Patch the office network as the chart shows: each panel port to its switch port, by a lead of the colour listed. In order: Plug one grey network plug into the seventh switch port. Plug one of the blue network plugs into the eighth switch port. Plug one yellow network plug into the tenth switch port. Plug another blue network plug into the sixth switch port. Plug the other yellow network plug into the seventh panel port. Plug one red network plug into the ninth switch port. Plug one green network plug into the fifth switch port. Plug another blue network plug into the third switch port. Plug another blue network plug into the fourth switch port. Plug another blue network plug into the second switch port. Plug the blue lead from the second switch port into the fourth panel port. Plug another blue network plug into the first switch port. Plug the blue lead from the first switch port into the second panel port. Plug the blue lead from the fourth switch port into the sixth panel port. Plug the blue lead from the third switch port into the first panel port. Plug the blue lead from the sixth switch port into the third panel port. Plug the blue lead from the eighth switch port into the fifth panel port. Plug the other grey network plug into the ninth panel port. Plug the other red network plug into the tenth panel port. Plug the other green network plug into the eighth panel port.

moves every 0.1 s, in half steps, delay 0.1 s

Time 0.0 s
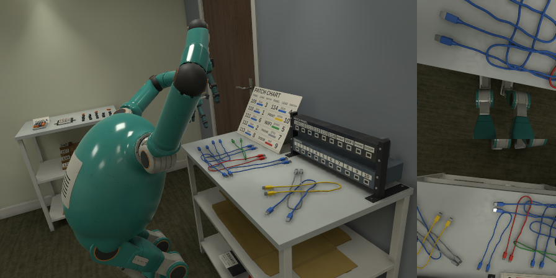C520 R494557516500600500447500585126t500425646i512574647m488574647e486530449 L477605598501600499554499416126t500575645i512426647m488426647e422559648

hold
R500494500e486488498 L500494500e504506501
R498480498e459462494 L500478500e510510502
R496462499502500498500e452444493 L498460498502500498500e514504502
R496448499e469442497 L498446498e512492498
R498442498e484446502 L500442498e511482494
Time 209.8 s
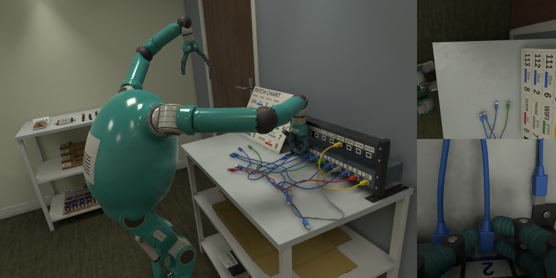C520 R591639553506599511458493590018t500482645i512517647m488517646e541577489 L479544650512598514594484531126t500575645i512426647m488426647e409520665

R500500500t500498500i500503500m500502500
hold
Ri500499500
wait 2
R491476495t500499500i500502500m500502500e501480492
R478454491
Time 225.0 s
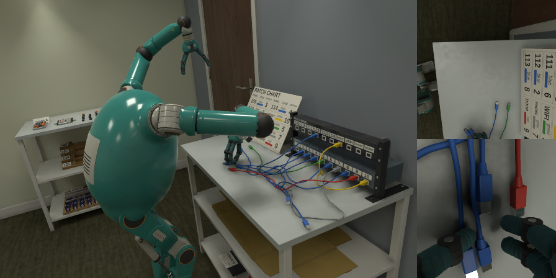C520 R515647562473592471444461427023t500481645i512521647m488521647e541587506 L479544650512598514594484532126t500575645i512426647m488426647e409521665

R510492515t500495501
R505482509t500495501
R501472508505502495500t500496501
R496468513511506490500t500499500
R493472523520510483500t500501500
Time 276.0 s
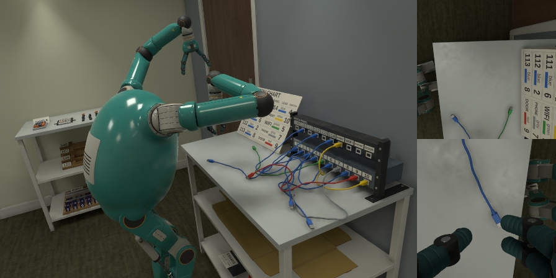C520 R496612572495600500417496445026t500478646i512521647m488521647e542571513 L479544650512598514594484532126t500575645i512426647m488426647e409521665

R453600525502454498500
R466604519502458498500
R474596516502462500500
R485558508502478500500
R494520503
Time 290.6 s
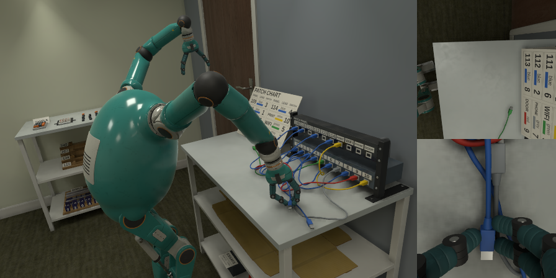C520 R558648470531595497593469482007t500488643i512512646m488513646e500537443 L478544650512598514594484532126t500575645i512426647m488426647e409521665

Rt500528483i500475487m500474487
hold
hold
hold
hold
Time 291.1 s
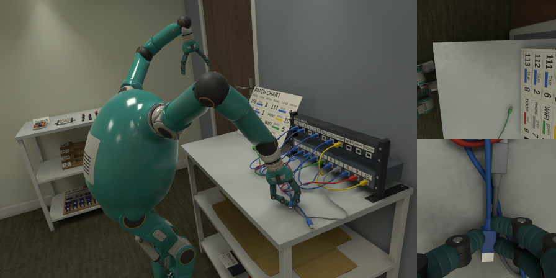C520 R558649470531595497593469482005t500490642i512512646m488513646e500537443 L479544650512598514594484532126t500575645i512426647m488426647e409521665

R500490488501500504500
R498478476501500508500
R497476464501500510500
R494478458502500512500
R493484455502500512500
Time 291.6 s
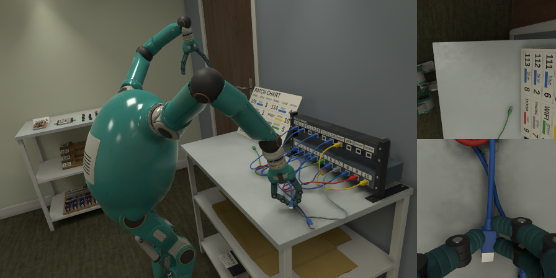C520 R557644463524597498595476482005t500490642i512512646m488513646e496533443 L479544650512598514594484532126t500575645i512426647m488426647e409521665

R495486450502498514500
R494488448502498514500
R494488448502500514500
R492490449502500514500
R492490449502500516500
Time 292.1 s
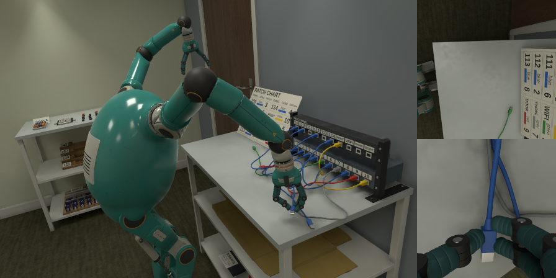C520 R555641449512599500598488482005t500490642i512512646m488513646e493533441 L479544650512598514594484532126t500575645i512426647m488426647e409521665

R494490448502498516500
R495490452502498514500
R495494468501500508500
hold
hold
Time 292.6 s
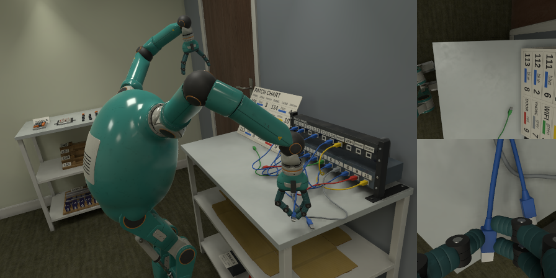C520 R554639439502600502598498482005t500490642i512512646m488513646e493535440 L479544650512598514594484532126t500575645i512426647m488426647e409521665

hold
hold
hold
R496488484
R493478469
R490472463
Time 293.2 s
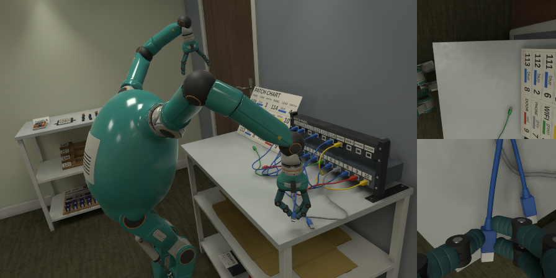C520 R553637437503600501598498482005t500490642i512512646m488513646e491534440 L479544650512598514594484532126t500575645i512426647m488426647e409521665

R491470465500498500500
R495464483500490500500
R501458504500478498500
R506452523498472498500
R509452535498468498500
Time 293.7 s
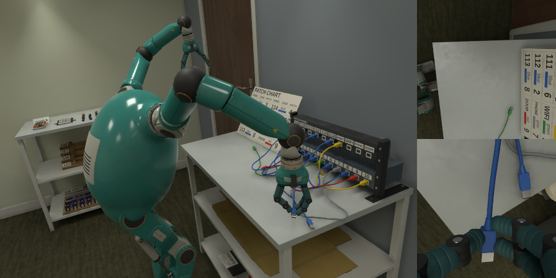C520 R552627433503600501600497493005t500490642i512512646m488513646e485530439 L479544650512598514594484531126t500575645i512426647m488426647e409521665

R511450543497464496500
R509448547499460496500
R510448553499458496500
R513450559499456496500
R514452569499452496500
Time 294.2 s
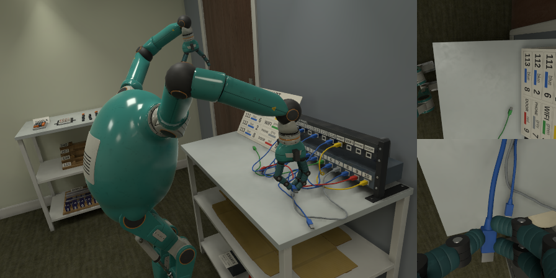C520 R555613446506600501596494529005t500490642i512512646m488513646e482528440 L479544650512598514594484532126t500575645i512426647m488426647e409521665

R516458577499448496500
R516470582499446496500
R517478586501446496500
R518486592501446496500
R518492592501448496500
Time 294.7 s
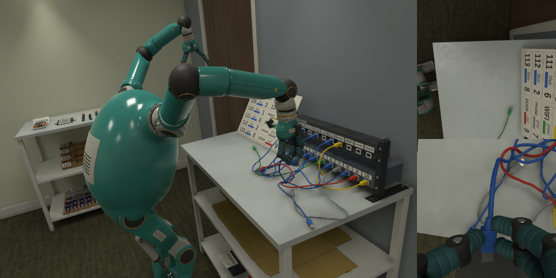C520 R559605466508600503574492567005t500490642i512512646m488513646e485530439 L479544650512598514594484532126t500575645i512426647m488426647e409521665

R518496592503448495500
R518496592503448495500
R518496592503448495500
R520498592503450495500
R522500590505450495500
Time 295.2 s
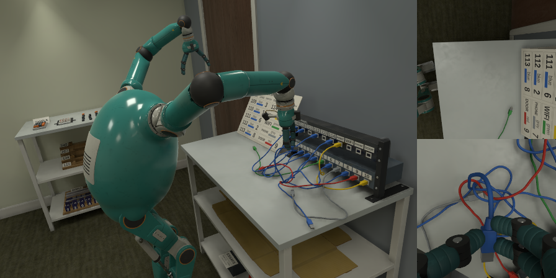C520 R565603494509599510528488595005t500490642i512512646m488513646e503540443 L479544650512598514594484532126t500575645i512426647m488426647e409521665

R522502590506450497500
R523504587504450497500
R525506585503452495500
R526506581504454497500
R526508579506456497500
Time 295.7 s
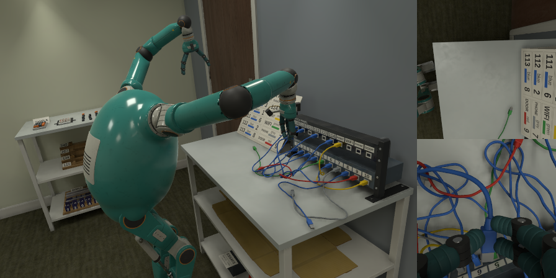C520 R570604516506598516486485598005t500490642i512512646m488513646e517550450 L479544650512598514594484532126t500575645i512426647m488426647e409521665

R528510577506458497500
R531514568504464497500
R537520555502474500500
R543526542502484500500
R543528530e522518541
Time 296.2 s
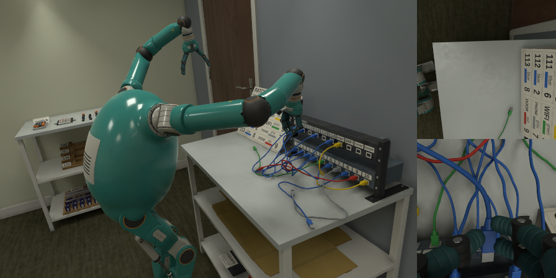C520 R579608535500598521453482586005t500490642i512512646m488513646e532562465 L479544650512598514594484532126t500575645i512426647m488426647e409521665

R541526520
R539518516500500498500
R535514515
R522508509
hold
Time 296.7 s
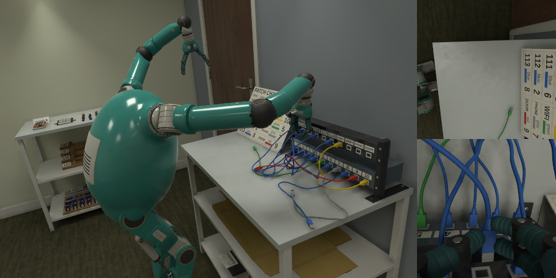C520 R590614541500598521450482585005t500490642i512512646m488513646e538567477 L479544650512598514594484532126t500575645i512426647m488426647e409521665

R500498500
hold
hold
hold
hold
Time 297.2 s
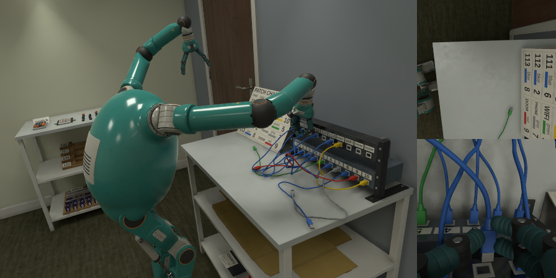C520 R590614541500598521450482585005t500490642i512512646m488513646e538567477 L479544650512598514594484532126t500575645i512426647m488426647e409520665

R508500501
R517500504502502500500
R519500505
R515500508
R517498507
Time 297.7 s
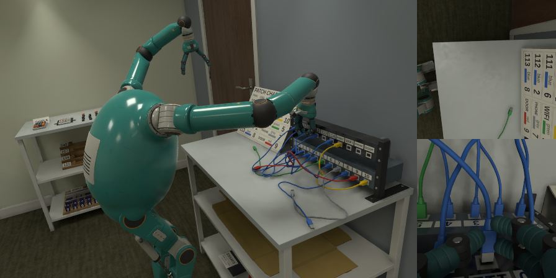C520 R594614542500598522451481585005t500490642i512512646m488513646e539568480 L479544650512598514594484532126t500575645i512426647m488426647e409520665

R522498509t500524487i500477488m500475488
R522498511t500525486i500476488
R520500509t500525485i500475487m500474487
R509502505t500519491i500481491m500480491
R498502500t500505499i500494497m500492497
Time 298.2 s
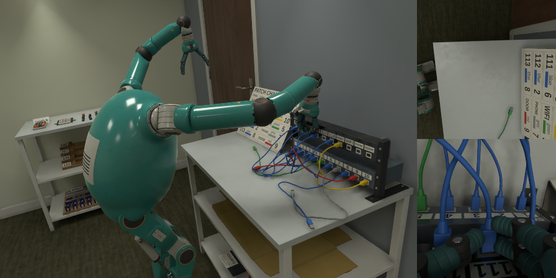C520 R596614543500598522451481585006t500490642i512512646m488513647e540568483 L478544650512598514594484531126t500575645i512426647m488426647e409520665

R494502499t500495503i500502500m500501500
R494502499t500494503i500504500m500502500
R496502499t500494502
R498500498t500496501
R498500498t500496501
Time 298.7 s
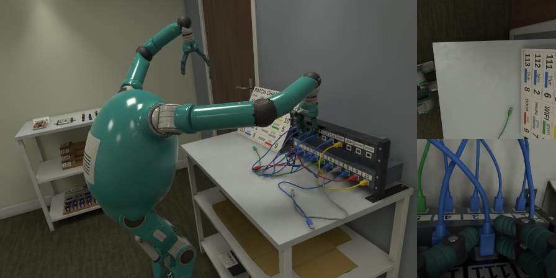C520 R595614543500598522451481585015t500483646i512516646m488515647e539568482 L479544650512598514594484532126t500575645i512426647m488426647e409521665

Rt500505500i500496500m500494500
hold
Rt500506499i500495500
Rt500500499i500495500m500499499
Ri500495500
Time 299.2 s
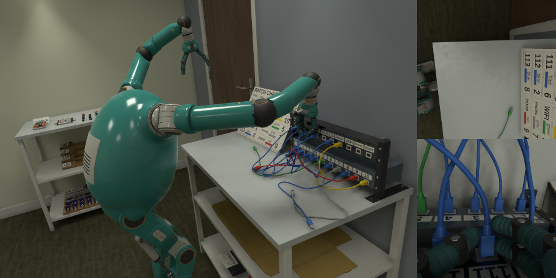C520 R595614542500598522451481585010t500485646i512511647m488513648e539568481 L479544650512598514594484532126t500575645i512426647m488426647e409520665

Rt500508497i500496498m500493497
Rt500521491i500487494m500483493
Rt500532482i500479488m500474487
R507500503t500534479i500476486m500472485
R517498507i500476487
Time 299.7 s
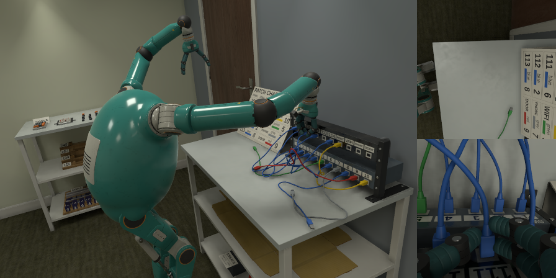C520 R595614542500598522451481585006t500488645i512510646m488512647e539568482 L479544650512598514594484531126t500575645i512426647m488426647e409520665

R522498511t500532480
R522500511
R515500508
R504500501
R500500500
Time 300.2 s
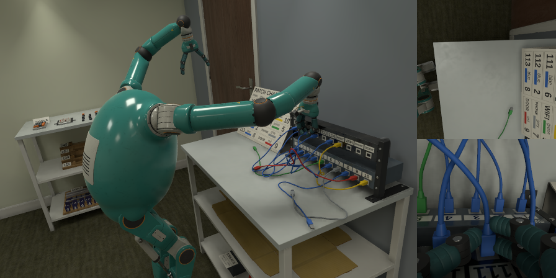C520 R595614542499598521451481585006t500488645i512510646m488512647e539569483 L478544650512598514594484531126t500575645i512426647m488426647e409520665

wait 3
Rt500528483i500478489m500475488
Rt500515492i500490495m500487494
Rt500498499i500504499m500501499
Rt500492501i500509501m500507500
Rt500491501i500509501m500507500
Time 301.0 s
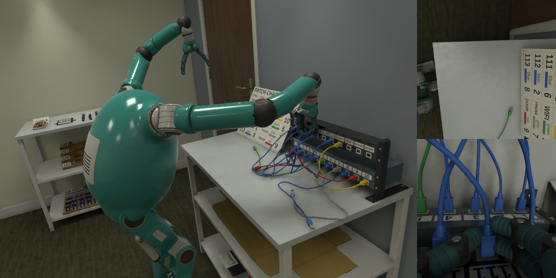C520 R595614542500598522451481585010t500486645i512512646m488514647e539569482 L479544650512598514594484532126t500575645i512426647m488426647e409520665

Rt500492501m500506500
Ri500502500m500502500
hold
hold
hold
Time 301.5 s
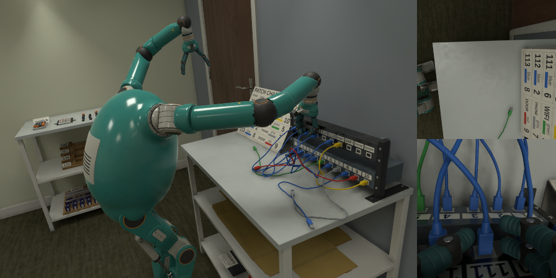C520 R595614543500598522451481585022t500481645i512519647m488520647e539569482 L479544650512598514594484532126t500575645i512426647m488426647e409520665

R491478491500498500500t500494501i500502500m500501500
R478454485498494500500t500493501
R459448470496486501500t500497500
R442460454494478501500t500501500m500501500
R445480429494474499500t500503500e464470424
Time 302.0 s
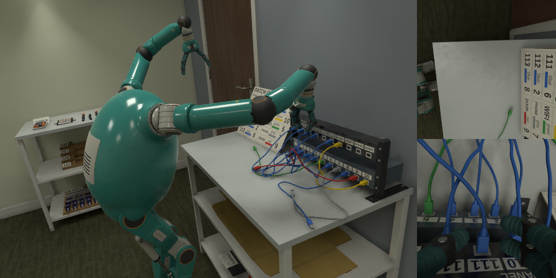C520 R589605538499598520445483582029t500475646i512521647m488520647e538565478 L479544650512598514594484531126t500575645i512426647m488426647e409520665

R452496408494472499500
R456504397494472501500
R456508395494470501500
R456512393494470499500
R458522395493468497500
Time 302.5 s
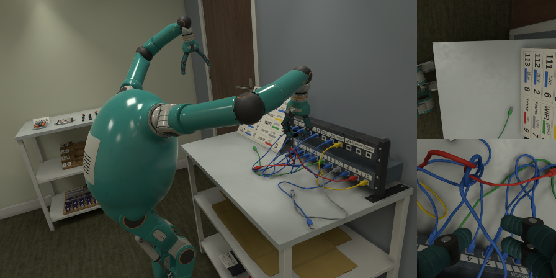C520 R575605510496599513423489563026t500478646i512521647m488521647e521554453 L479544650512598514594484532126t500575645i512426647m488426647e409520665

R462546407493466497500
R468570422493466497500
R477588443493468497500
R484598458493470497500
R487600468495474495500
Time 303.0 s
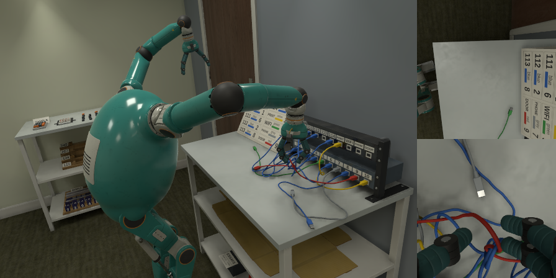C520 R567624490497600505407495537026t500478646i512521647m488521647e510545445 L479544650512598514594484532126t500575645i512426647m488426647e409520665

R490590475497476494500
R494554485
R497518494
hold
hold
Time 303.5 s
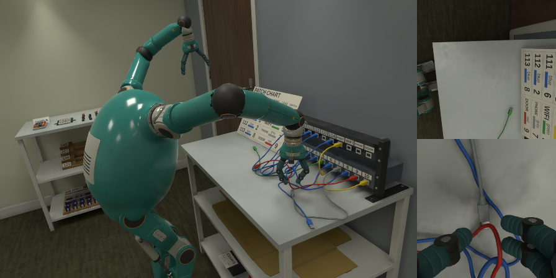C520 R565636487499600503404498527026t500478646i512521647m488521647e511546445 L479544650512598514594484532126t500575645i512426647m488426647e409520665

R500500500500498500500
hold
R500514502500498500500
R499530506500496500500
R501538510500496500500
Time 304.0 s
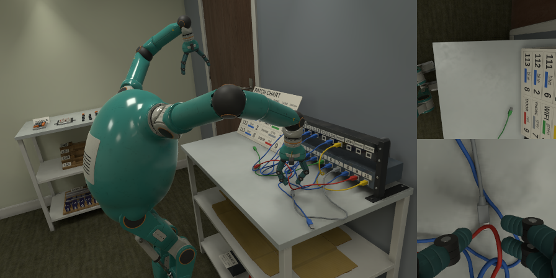C520 R565640487499600503403498524026t500478646i512521647m488521647e512548446 L479544650512598514594484532126t500575645i512426647m488426647e409520665

R508536513500496500500m500499500
R514530512
R516526512
R514522510
R509522507
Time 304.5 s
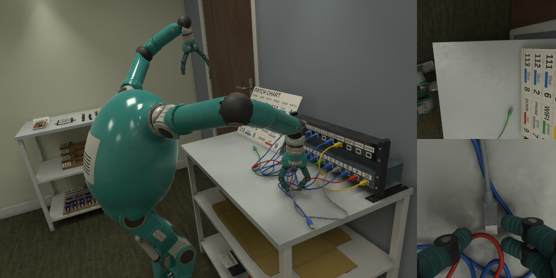C520 R568648490498600503403498523026t500478646i512521647m488521647e517555447 L479544650512598514594484532126t500575645i512426647m488426647e409520665

R499516496
R492508487
R487508482
R487508480t500501500i500498500m500498500
R487508480t500502499i500498499m500497499
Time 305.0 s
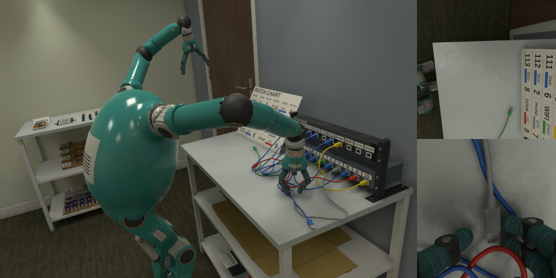C520 R567649488500600503403499522025t500479645i512521647m488520647e516554447 L479544650512598514594484532126t500575645i512426647m488426647e409520665

R491510481t500509497i500493498m500493498
R494510489t500520492i500484495m500484494
Rt500529485i500476490m500477490
R499508496t500525486i500477490m500478490
hold
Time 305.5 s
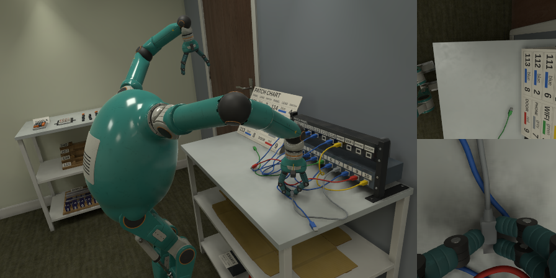C520 R566649486498600503403498523007t500490641i512515644m488513644e515553446 L478544650512598514594484532126t500575645i512426647m488426647e409520665

hold
Rt500522487i500478491m500479491
Rt500514494i500485495m500487495
R501506496t500499501i500497500m500498500
R503506491t500491504i500503502m500505502
R502508490t500501500i500498500m500497499
Rt500515494i500488496m500486495
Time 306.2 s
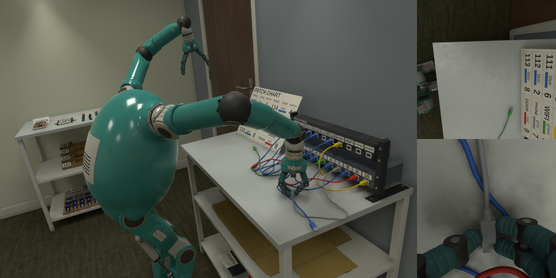C520 R566649486498600503403498523011t500487643i512516645m488515646e515553446 L478544650512598514594484532126t500575645i512426647m488426647e409520665

Rt500526485i500478490m500477489
Rt500527484i500477490m500477489
Ri500477490m500477489
hold
hold
